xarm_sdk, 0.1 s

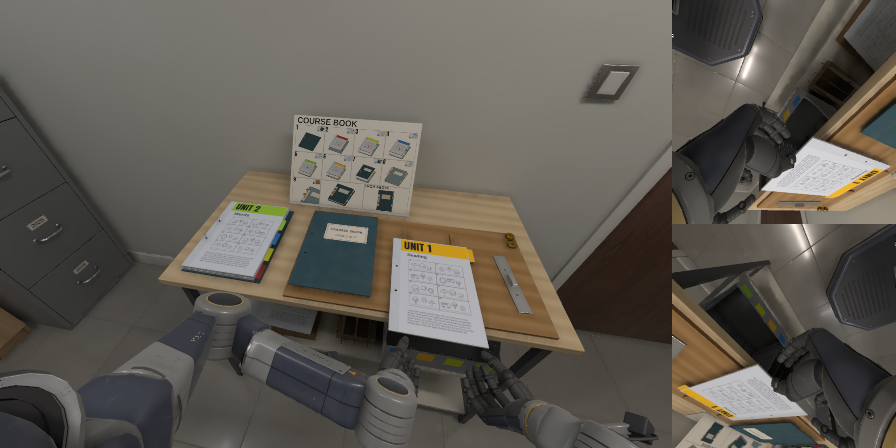R 381 -235 28, 91 32 -26, -24 -9 -97, 26, tips 15 26 124, 21 67 126, 4 67 125, -12 68 121, -28 70 110. L 383 -72 28, 90 -33 -27, 25 -10 96, 25, tips 15 -27 124, 21 -67 125, 4 -67 125, -13 -68 122, -28 -70 110. Base. Camera 115 14 594, 73 14 -66, 19 -98 0
right.set_servo_cartesian([380.9, -235.2, 27.8, -104.9, -0.1, -70.4])
right.set_gripper_position(228)
right.move_thumb(15.3, 26.3, 124.4)
right.move_index(20.9, 66.9, 125.6)
right.move_middle(4.3, 67.1, 125.3)
right.move_ring(-12.5, 68.1, 121.3)
right.move_little(-27.6, 70.0, 109.6)
left.set_servo_cartesian([383.4, -71.8, 27.7, 105.5, -0.2, 69.7])
left.set_gripper_position(223)
left.move_thumb(15.0, -27.0, 123.9)
left.move_index(21.1, -67.5, 125.0)
left.move_middle(3.7, -66.9, 125.3)
left.move_ring(-12.5, -68.1, 121.7)
left.move_little(-27.7, -70.2, 109.5)
base.move(0.0, 0.0, 0.0)

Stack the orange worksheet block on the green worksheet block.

right.set_servo_cartesian([385.4, -233.3, 27.4, -104.9, -0.1, -70.4])
right.set_gripper_position(230)
right.move_thumb(15.4, 25.9, 124.4)
right.move_index(20.9, 67.1, 125.6)
right.move_middle(4.3, 67.3, 125.3)
right.move_ring(-12.5, 68.1, 121.4)
right.move_little(-27.4, 70.7, 109.5)
left.set_servo_cartesian([388.0, -73.0, 27.9, 105.6, -0.2, 69.7])
left.set_gripper_position(225)
left.move_thumb(15.2, -26.6, 123.9)
left.move_index(21.1, -67.7, 125.0)
left.move_middle(3.7, -67.1, 125.4)
left.move_ring(-12.6, -68.0, 121.7)
left.move_little(-27.6, -70.0, 109.5)
base.move(0.0, 0.2, 0.0)
